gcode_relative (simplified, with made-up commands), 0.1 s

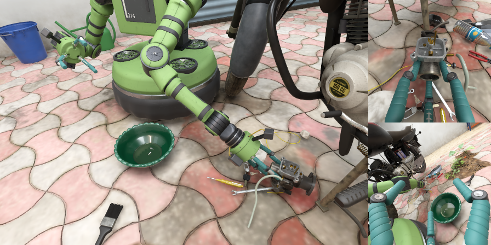R 423 -36 367, 38 92 -7, 92 -38 -1, 102. L 392 626 95, 3 84 -54, 87 24 43, 46. Camera 832 584 631, -65 -39 -65, -46 89 -7

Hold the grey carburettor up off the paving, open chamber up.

T2 G91 G1 X17.2 Y-7.3 Z14.4 A0.3 B0.0 C-3.8 S36.3
